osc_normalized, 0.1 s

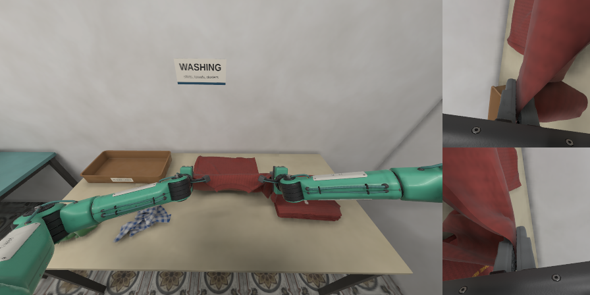R 631 -251 1057, 82 -1 -57, 57 -1 82, 3. L 635 149 1054, 82 0 -57, -57 1 -82, 3. Base. Head 0 38. Camera 142 0 1610, 79 0 -62, 0 -100 0

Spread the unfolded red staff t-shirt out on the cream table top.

[-0.069, 0.002, -0.059, 0.000, 0.018, 0.001, 1.00, -0.074, 0.001, -0.058, 0.000, 0.018, 0.000, 0.99, 0.000, 0.000, 0.000, 0.000, 0.000]
